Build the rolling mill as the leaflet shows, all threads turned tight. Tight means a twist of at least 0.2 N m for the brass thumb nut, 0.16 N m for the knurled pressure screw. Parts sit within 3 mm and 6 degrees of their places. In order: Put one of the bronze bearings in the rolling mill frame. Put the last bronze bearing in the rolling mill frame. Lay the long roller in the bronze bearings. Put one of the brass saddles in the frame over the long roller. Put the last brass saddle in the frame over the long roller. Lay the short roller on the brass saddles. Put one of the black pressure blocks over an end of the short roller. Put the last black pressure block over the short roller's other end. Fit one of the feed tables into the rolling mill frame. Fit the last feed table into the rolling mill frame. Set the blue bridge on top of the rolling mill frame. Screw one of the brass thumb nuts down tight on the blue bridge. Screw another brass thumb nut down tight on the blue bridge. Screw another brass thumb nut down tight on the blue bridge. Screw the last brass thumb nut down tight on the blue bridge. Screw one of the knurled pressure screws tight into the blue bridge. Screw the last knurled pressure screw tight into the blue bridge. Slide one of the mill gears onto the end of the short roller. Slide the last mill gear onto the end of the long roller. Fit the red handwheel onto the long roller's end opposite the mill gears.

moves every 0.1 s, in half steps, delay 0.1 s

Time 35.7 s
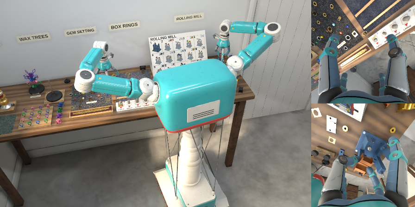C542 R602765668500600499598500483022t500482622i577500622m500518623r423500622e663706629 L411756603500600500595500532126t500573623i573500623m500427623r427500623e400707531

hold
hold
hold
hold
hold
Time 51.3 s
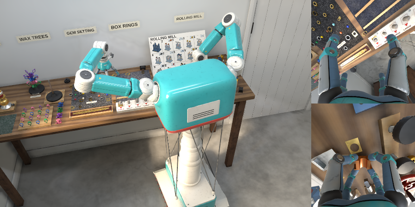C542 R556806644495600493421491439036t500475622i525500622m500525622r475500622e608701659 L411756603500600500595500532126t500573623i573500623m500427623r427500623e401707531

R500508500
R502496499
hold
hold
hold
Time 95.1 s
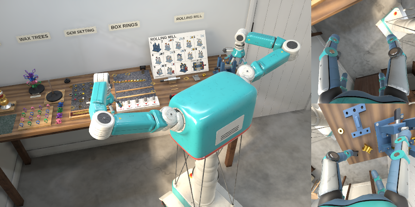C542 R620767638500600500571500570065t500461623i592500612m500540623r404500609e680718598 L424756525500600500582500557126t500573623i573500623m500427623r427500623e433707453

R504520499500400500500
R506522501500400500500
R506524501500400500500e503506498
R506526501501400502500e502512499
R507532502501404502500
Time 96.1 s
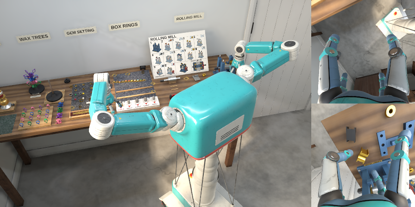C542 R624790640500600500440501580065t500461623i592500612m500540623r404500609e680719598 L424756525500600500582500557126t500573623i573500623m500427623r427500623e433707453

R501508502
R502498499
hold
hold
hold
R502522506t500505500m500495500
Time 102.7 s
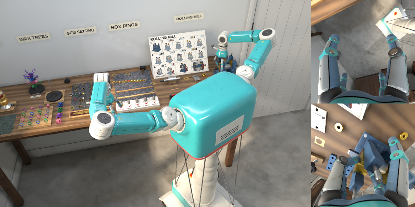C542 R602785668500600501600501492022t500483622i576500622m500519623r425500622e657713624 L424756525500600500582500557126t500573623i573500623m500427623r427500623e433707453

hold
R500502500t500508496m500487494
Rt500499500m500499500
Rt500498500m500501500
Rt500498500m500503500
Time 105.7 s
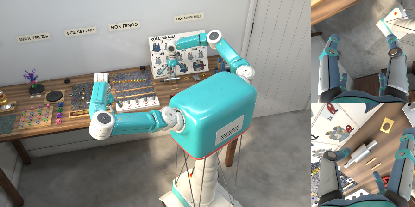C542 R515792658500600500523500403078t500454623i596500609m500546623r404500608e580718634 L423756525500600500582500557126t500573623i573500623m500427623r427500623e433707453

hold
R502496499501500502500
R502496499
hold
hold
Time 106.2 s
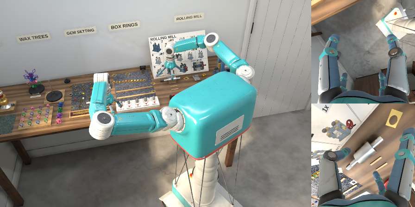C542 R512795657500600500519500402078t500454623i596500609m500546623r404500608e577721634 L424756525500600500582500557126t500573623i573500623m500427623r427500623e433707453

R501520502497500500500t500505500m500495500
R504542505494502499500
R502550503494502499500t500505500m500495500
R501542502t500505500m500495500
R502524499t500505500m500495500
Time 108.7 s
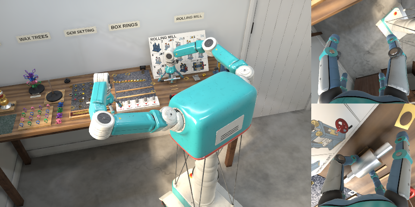C542 R513806658500600497518497402032t500478622i588500615m500524622r412500615e576729634 L424756525500600500582500557126t500573623i573500623m500427623r427500623e433707453

Ri494500503r506500503
Rt500530481i494500503r506500503
hold
Ri495500502r506500503
hold
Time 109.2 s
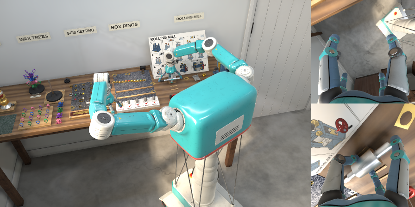C542 R512806658500600497518497402032t500478622i578500620m500524622r415500616e576728634 L424756525500600500582500557126t500573623i573500623m500427623r427500623e433707453

R502478499
R502452499
R502422499
R504394499
R518386501
R536392505
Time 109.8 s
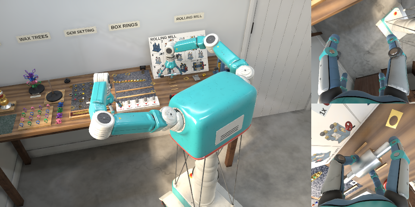C542 R513793658500600497518497402033t500478622i577500621m500524623r415500616e578721634 L424756525500600500582500557126t500573623i573500623m500427623r427500623e433707453

R558406506e556438504
R572414508e571440503
R585428508e582450505
R593440509502500499500
R597448511
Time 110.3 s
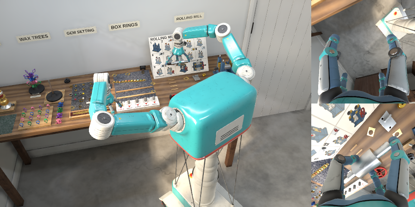C542 R529770660500600497518497402033t500478622i577500621m500524623r415500616e595705635 L424756525500600500582500557126t500573623i573500623m500427623r427500623e433707453

R599454510
R601460510
R603468511
R604472513502500499500
R605476512
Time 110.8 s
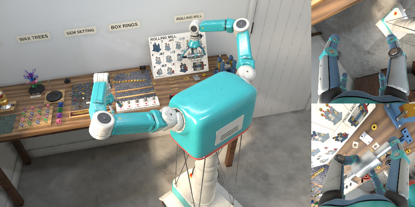C542 R556761664500600498518498402033t500478622i577500621m500524623r415500616e621699634 L424756525500600500582500557126t500573623i573500623m500427623r427500623e433707453

R605480512e587500475
R604484510501500502500e583506473
R604488510e582514472
R605492512502500499500e575516470
R605496512
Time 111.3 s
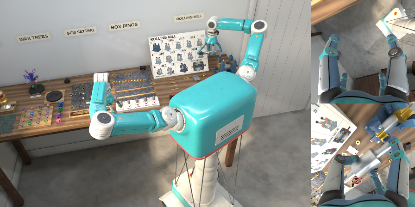C542 R584758667499600499518499402033t500478622i577500621m500524623r415500616e644701627 L424756525500600500582500557126t500573623i573500623m500427623r427500623e433707453

R603504511
R590512508
R563518507
R534514501
R513502500502500499500
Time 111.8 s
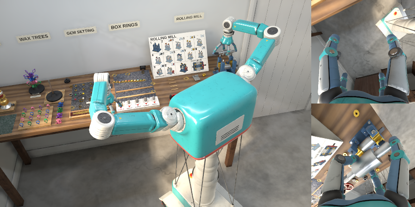C542 R609762670500600499518499402033t500478622i577500621m500524623r415500616e660707619 L424756525500600500582500557126t500573623i573500623m500427623r427500623e433707453

hold
hold
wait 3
R500492497
R500494497
hold
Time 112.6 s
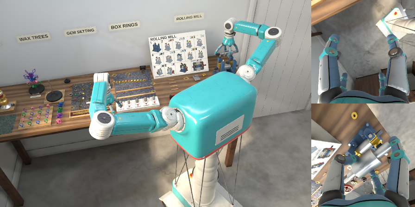C542 R610763670500600500518500402033t500478622i577500621m500524623r415500616e661708619 L424756525500600500582500557126t500573623i573500623m500427623r427500623e433707453

hold
hold
R500514497500500503500
R503536498499500508500
R506548498497500512500
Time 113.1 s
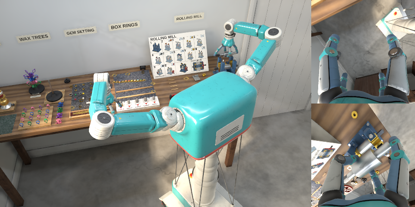C542 R610767670498600500518500402033t500478622i577500621m500524623r415500616e661708619 L424756525500600500582500557126t500573623i573500623m500427623r427500623e433707453

R504544499497500515500
R503530498
R503514498501500504500
R503504498
R504502499
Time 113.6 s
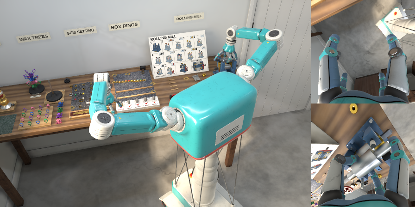C542 R611777670490599498518500402033t500478622i577500621m500524623r415500616e664711618 L424756525500600500582500557126t500573623i573500623m500427623r427500623e433707453

R504502499500500497500m500459468r505500503
R502502499501500494500 L500498497
R499504498501500489500
R498508497503500485500
R498508497505500486500
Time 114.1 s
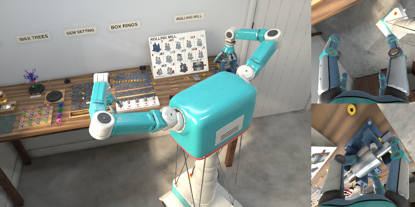C542 R611780670495600499518500402032t500478622i577500621m500524622r415500616e663711619 L424756525500600500582500557126t500573623i573500623m500427623r427500623e433707453

R498508497503500490500
R498502497501500494500
R498498497
hold
hold
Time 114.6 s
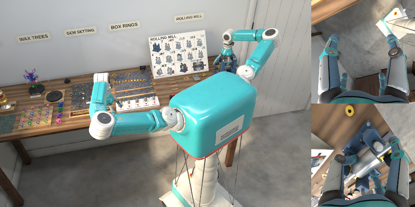C542 R611783670501600500518500402032t500478622i577500621m500524622r415500616e660711621 L424756525500600500582500557126t500573623i573500623m500427623r427500623e433707453

R502502499t500523487m500466478r504500502
R502504499t500508497i499500500m500487495r501500501
Rt500499500i499500500m500501500r501500500
Rt500498500i500500501m500502500r501500500
Rt500497500i500500501m500503500
R500496497t500496500i499500500m500503500r501500501
R500474497t500493500i505500497m500506500r496500498
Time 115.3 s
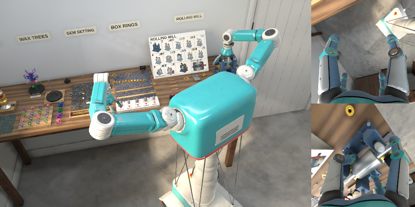C542 R611783670501600500518500402038t500475622i578500621m500527623r414500615e660711621 L424756525500600500582500557126t500573623i573500623m500427623r427500623e433707453

R500448500i515500491r495500498
R500428500t500495500i516500490r494500496
R502420499r494500496e503484490
R502430499i505500496e501484492
R500448497i504500496
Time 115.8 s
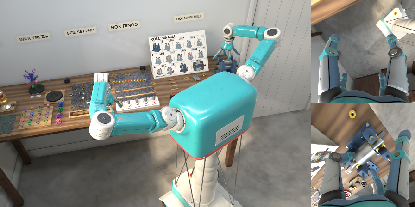C542 R611770670502600500518500402051t500468622i592500613m500533623r408500612e661709619 L424756525500600500582500557126t500573623i573500623m500427623r427500623e433707453

R502472499i505500496r497500497
R500490500r497500497
Rr497500497
hold
hold
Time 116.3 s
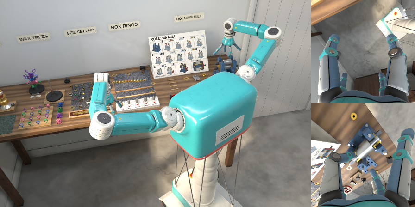C542 R610763670502600500518500402052t500467622i595500609m500533623r407500611e661708619 L424756525500600500582500557126t500573623i573500623m500427623r427500623e433707453

hold
hold
R503500500
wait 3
Rt500498501i499500500m500502501r498500498
Rt500488503i494500504m500511503r503500502
Rt500474504i486500509m500526503r512500508
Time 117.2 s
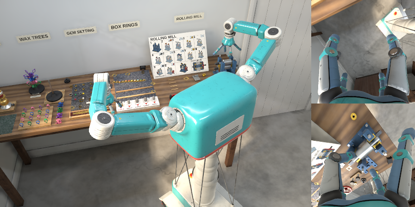C542 R611763670502600500518500402053t500467623i595500610m500533623r407500611e661708619 L424756525500600500582500557126t500573623i573500623m500427623r427500623e433707453

Rt500469501i482500510m500534500r517500510
Rt500474498i485500507m500530497r515500507
Rt500483496r508500503
Ri497500501
Rt500496499
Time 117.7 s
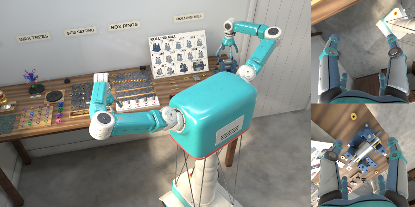C542 R611763670502600500518500402126t500431624i573500623m500570624r428500624e661708619 L424756525500600500582500557126t500573623i573500623m500427623r427500623e433707453

hold
B496500502
B485500509
B470499519
B457499528
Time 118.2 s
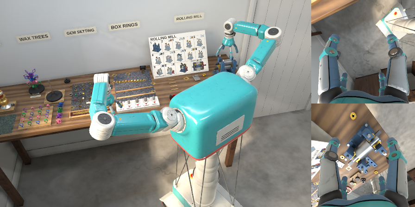C542 R611764669502600500519499402126t500427623i573500623m500573623r427500623e662708617 L425757523500600499582500558126t500573623i573500623m500427623r427500623e435707450

R504492492 L507494489 B449500531
R499496498 B447501535
B451501536
B461501535
B475502528
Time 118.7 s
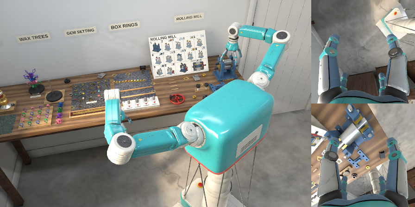C542 R614763652502600500527500404126t500427623i573500623m500573623r427500623e669708606 L442756489500600500576500564126t500573623i573500623m500427623r427500623e458707419

hold
L495500506
R498500504
R504498499
hold
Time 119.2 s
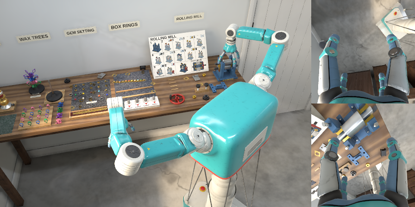C542 R609764649502600500532499405126t500427623i573500623m500573623r427500623e667708605 L445756479500600499573500568126t500573623i573500623m500427623r427500623e466707409

hold
hold
hold
hold
hold
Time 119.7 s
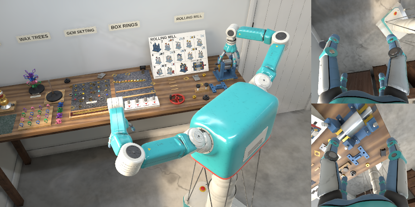C542 R610763649502600500532500405126t500427623i573500623m500573623r427500623e667708605 L446756478500600500573500568126t500573623i573500623m500427623r427500623e466707409

R518498481500498500500t500506500i494500500m500494500r506500500 B500500500
R536502459500494500500t500512500i488500500m500488500r512500500
R553520441500490500500t500511500i488500500m500488500r512500500
R561544432498488501500t500509500i489500500m500489500r511500500
R560564433498486501500t500507500i489500500m500489500r511500500
